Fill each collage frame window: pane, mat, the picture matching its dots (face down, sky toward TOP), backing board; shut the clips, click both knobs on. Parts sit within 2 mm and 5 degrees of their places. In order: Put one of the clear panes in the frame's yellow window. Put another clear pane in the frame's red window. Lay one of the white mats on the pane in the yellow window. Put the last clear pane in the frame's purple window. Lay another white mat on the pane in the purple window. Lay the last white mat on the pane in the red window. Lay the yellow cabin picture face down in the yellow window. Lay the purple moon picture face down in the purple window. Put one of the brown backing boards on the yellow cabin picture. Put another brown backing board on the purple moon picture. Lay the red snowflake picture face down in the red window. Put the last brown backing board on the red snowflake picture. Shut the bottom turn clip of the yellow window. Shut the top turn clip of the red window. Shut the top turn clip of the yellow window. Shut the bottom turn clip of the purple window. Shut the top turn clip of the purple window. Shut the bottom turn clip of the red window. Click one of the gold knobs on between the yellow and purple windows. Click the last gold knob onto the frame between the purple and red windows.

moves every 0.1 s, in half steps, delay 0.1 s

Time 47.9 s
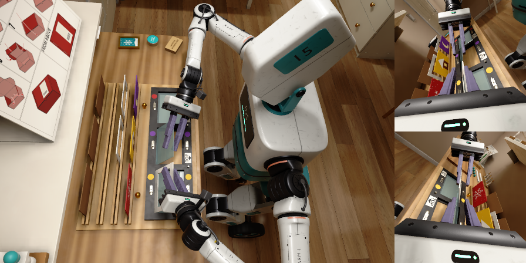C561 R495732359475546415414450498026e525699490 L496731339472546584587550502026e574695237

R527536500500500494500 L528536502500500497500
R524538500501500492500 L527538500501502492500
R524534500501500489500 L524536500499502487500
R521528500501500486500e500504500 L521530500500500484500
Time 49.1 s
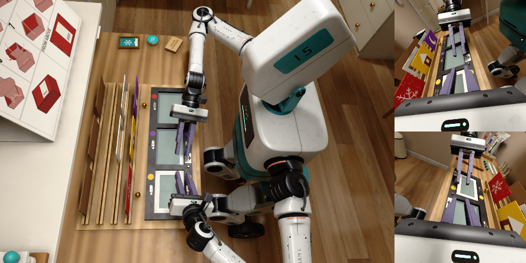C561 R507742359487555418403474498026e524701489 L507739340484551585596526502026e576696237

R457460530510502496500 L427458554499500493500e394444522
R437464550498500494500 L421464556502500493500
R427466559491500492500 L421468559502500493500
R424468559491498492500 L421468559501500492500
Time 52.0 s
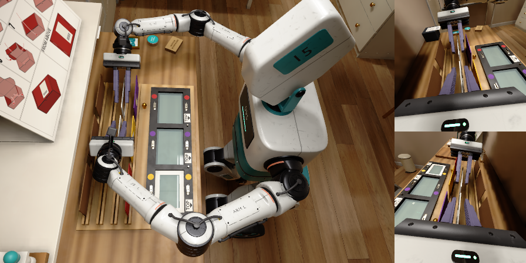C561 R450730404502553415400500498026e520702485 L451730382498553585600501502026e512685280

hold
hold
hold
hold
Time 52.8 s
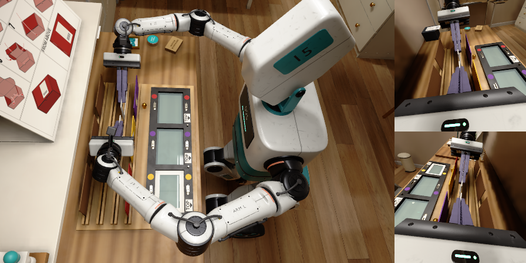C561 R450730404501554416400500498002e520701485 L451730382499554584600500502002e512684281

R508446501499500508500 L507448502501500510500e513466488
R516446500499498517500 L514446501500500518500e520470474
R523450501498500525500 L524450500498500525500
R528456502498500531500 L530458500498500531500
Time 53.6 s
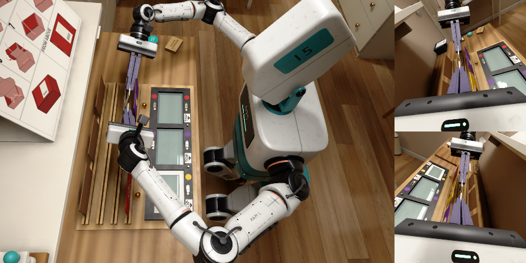C561 R460710404483550415406465498002e532696497 L460709382479550584594535503002e522671270

R565468496500500524500 L565468504496500525500
R585480494503502516500 L585480505495498515500e558432484
R593508493504502507500 L592506507495498507500
R588534491504500502500 L588534505496498501500
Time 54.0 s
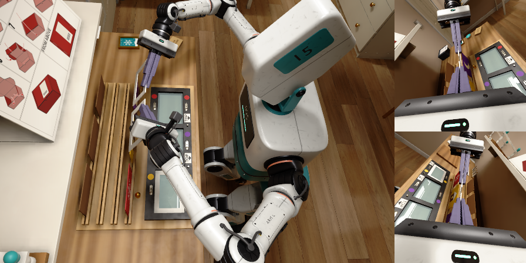C561 R475704403473548416414450499002e546695505 L476704383470548583586550502002e533660264

R573556492504500499500 L573558505496498498500
R558566494 L558568502496500498500
R544560496503500500500 L544560501496500498500
R533546498 L533546501496500498500
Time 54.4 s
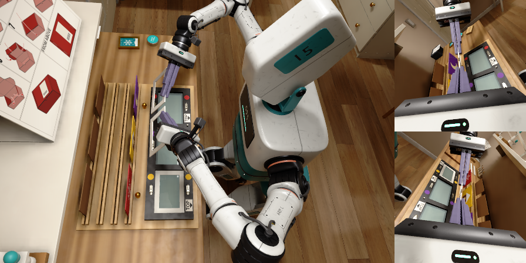C561 R490716402472550418414450498002e559696510 L491716384469550581587550502002e540649267

R523532499501500499500 L523532501
R514520498501500499500 L513520499497498500500
R507510499 L506510500
L503502500
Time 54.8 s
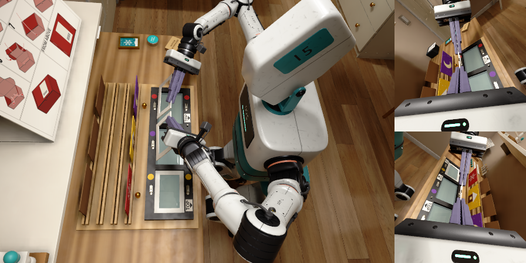C561 R494722401472551418414450498002e564696511 L495722384469552580587550502002e540644273

hold
hold
R504516502501502499500 L506518500501500501500
R510530502 L511534501
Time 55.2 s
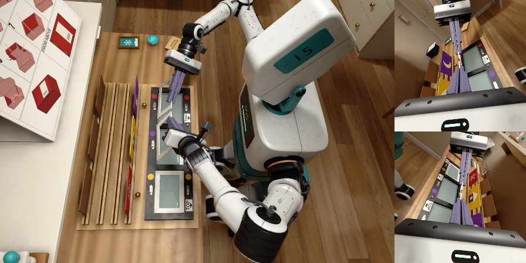C561 R495723401472551419414450498002e564696511 L495722384468551580587550502002e540643274

R511532501 L513534502
R508524501 L507524502500502500500
R503514497 L501514501501502499500
R496506496497498500500 L496506504504502499500
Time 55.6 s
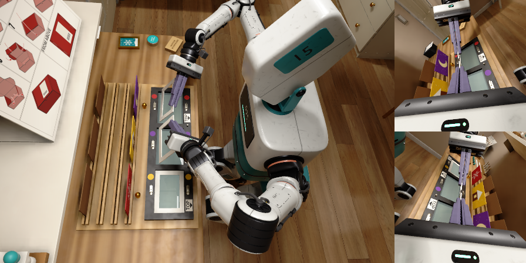C561 R497729402472551419413450499002e567697511 L497729384469551580586550502002e537643278

R493506501494496500500 L493504501506504500500
R491508508492494499500 L492506494508506501500
R491508508492496499500 L491508492508504501500
R493508504494498500524 L492508494506502500524
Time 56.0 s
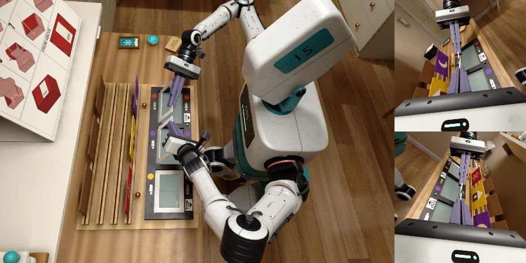C561 R495730402475548416413450498002e566698511 L496730383471547584587550502002e534651272

R497504503 L496504498
hold
hold
hold
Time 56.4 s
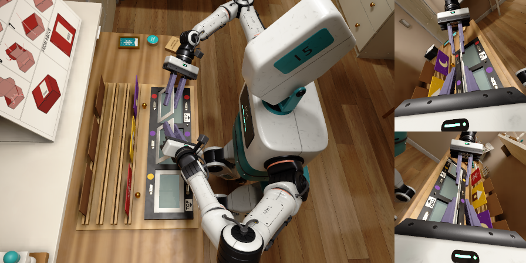C561 R494731403475546415413450498026e566698511 L495731383472545585587550502026e532656268

hold
R511514501 L514514501
R525528502 L528528502499500499500e490490522
R528536502500500497500 L531536502499498496500e485504513
R527536500500500494500 L527538500501498492500e481522503
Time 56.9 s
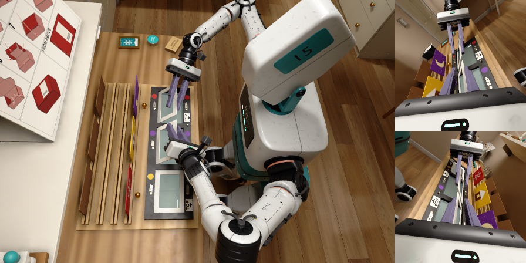C561 R498735403475546415413451498026e568698512 L499735383472546584587549502026e531654271

R524534500501500489500 L524536500501500486500e484530490
R523530501501500486500 L521528500500500484500e489530488
R520524501501498483500 L518520500500500482500e495526486
R517516501501498480500 L517516501500500482500e498522486
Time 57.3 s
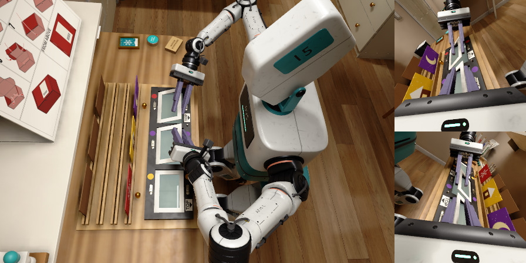C561 R503742403479548415409458498026e570698512 L504742383476549584592540502026e528660270

R513510499501500480500 L514510501500500482500e500520484
R511502501501500483500 L513502499498500483500e504510489
R510486499501500489500 L510486502492498488500e509462516
R503466500499500490500 L503470503485496492500e520420541
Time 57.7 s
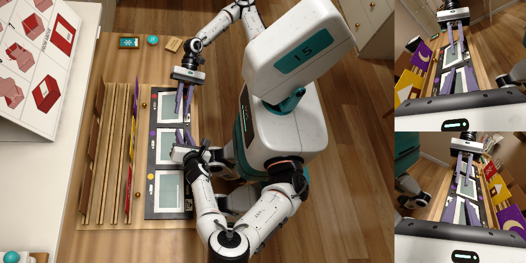C561 R506743403486551415404471498026e569698512 L507743383483552583596528503026e528664267

R479452503501500492500 L483460502483496493500
R446448502501500492500 L459454499486496493500
R422452499501500489500e429504486 L432454499498500491500
R411456502501500489500 L412454500508502491500e479580452
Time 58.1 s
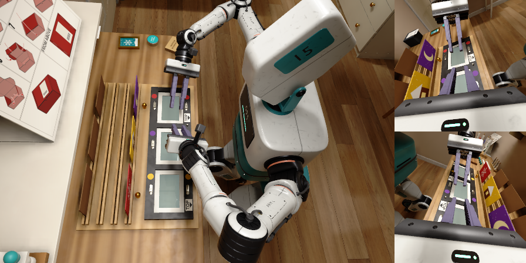C561 R499733403490552415403478498026e564699511 L501734384484562577597523502026e533650273

R405460501501500489500 L401458494513502488500e470596457
R406462503499500487500 L403460493513502488500
R409470503499500487500 L405466496512502487500
R415478503501502486500 L407474497510500484500
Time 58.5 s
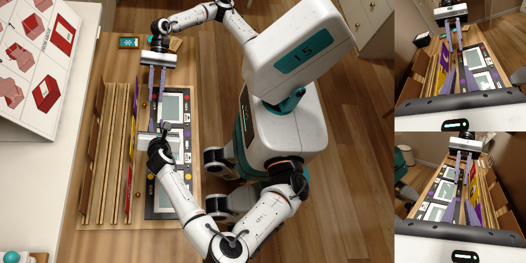C561 R478724404496553415401487497026e545699504 L480725383491556582599514502026e527667266

R428490503501502486500 L421486498507500483500
R443498502499502487500 L441496499505500488500
R462502502501502492500 L459500499502498490500
R474500501500502494500 L475502498500498494500
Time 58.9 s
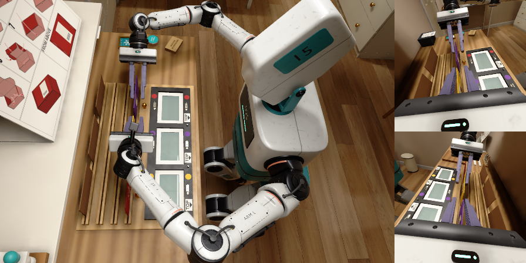C561 R464723404501553415400498497026e531699495 L465722382498553585600502502026e519676271

L489500499
L496500501
R500502500 L499500501500500500500
hold
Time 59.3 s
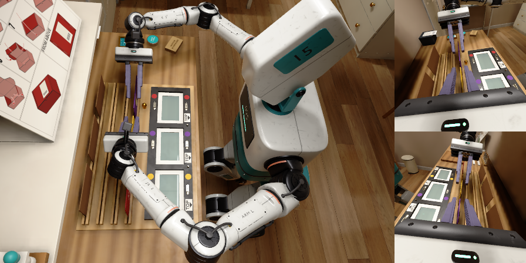C561 R462722405502553415400500498026e528699493 L462722382498553585600500502026e518677274

hold
R500514500 L500516500
R500530500 L500530500
R500536500 L500536500
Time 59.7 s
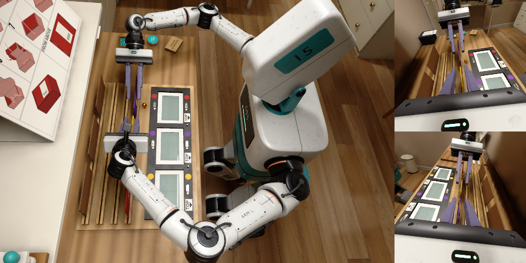C561 R462725405502553415400500498026e528699493 L462725382498553585600500502026e517678274

R500532500 L500532500
R500518500 L500520500
hold
R500500500
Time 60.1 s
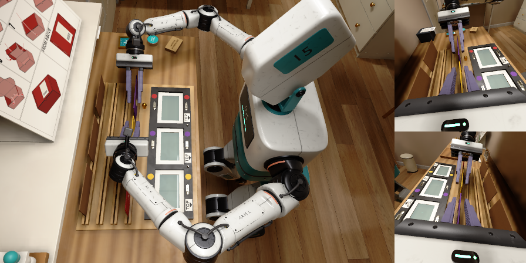C561 R462730404502553415400500498026e528702493 L462730383498553585600500502026e516682274

R499500501500500500474 L500500500500500500474
hold
hold
R501500499
hold
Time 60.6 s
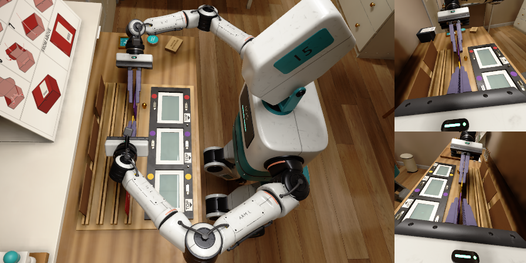C561 R462730405502553415400500498003e528702493 L462730383498553585600500502002e516682274

hold
L500496500
L500480500e504480502
R500498500 L503460500499500501500
